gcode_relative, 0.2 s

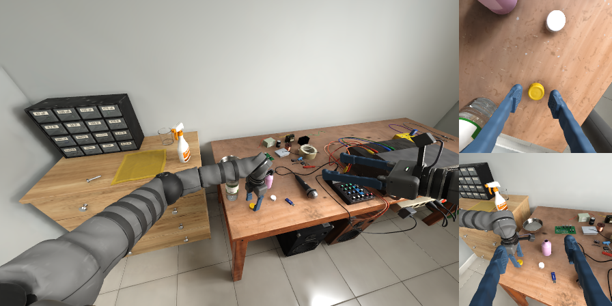R 499 -245 361, 62 67 -41, 75 -66 4, 99. L 551 -18 35, 1 0 -100, -80 -60 -1, 47. Camera 105 15 679, 77 14 -62, 18 -98 0

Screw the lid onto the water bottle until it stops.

T2 G91 G1 X0.1 Y-0.3 Z-7.2
